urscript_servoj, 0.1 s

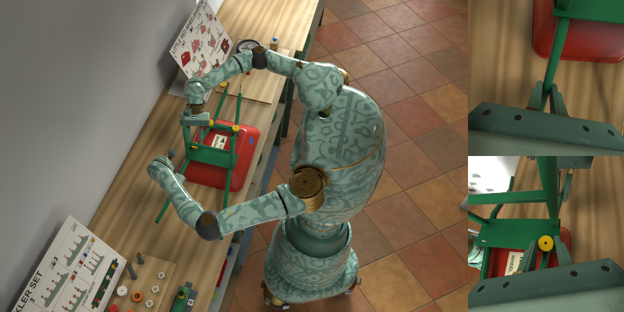R joints 97 20 -97 72 -72 72 -87, 541 14 958, -19 63 -75, 96 28 -1, 33. L joints 86 38 -84 79 -109 91 -87, 562 177 897, -5 -34 -94, -99 14 0, 15. Torso joints 291. Base. Camera 68 1038 2391, 17 -57 -80, -96 -30 0
servoj([1.6888, 0.3537, -1.6844, 1.2544, -1.2631, 1.2638, -1.5112]) # right
rq_move(178) # right
servoj([1.5066, 0.6712, -1.4582, 1.3809, -1.9005, 1.5803, -1.5231]) # left
rq_move(219) # left
set_torso([0.291])
set_base([0.000, 0.000, 0.0000])

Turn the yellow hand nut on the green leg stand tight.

servoj([1.6996, 0.1580, -1.7333, 0.8886, -1.2672, 1.6700, -2.0900]) # right
servoj([1.5086, 0.6719, -1.4607, 1.3788, -1.9021, 1.5831, -1.5294]) # left
rq_move(254) # left
